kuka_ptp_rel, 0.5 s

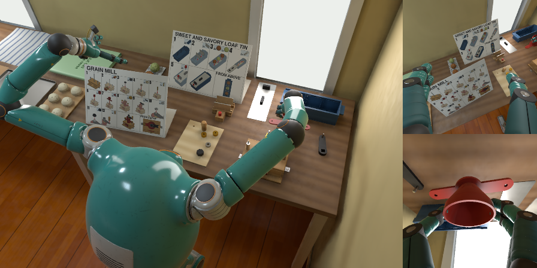R joints 116 52 -124 65 -60 39 107, 703 -271 125, 44 7 -90, -15 99 0, 74, tips 0 -48 145, 12 42 146, -12 44 147. L joints 95 131 -30 122 -62 75 -74, 343 365 511, 79 -7 -61, -22 -96 -18, 126, tips 0 75 145, 12 -74 147, -12 -74 147. Torso joints 463. Base. Camera -409 -516 1338, 53 35 -77, 51 -86 -4

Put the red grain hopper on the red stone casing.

R: PTP_REL {A1 13.86, A2 11.32, A3 0.80, A4 21.21, A5 -11.74, A6 7.66, A7 16.09}
R: GRIP(59.6)
L: PTP_REL {A1 -0.12, A2 -0.14, A3 -0.05, A4 -0.02, A5 -0.13, A6 -0.05, A7 0.04}
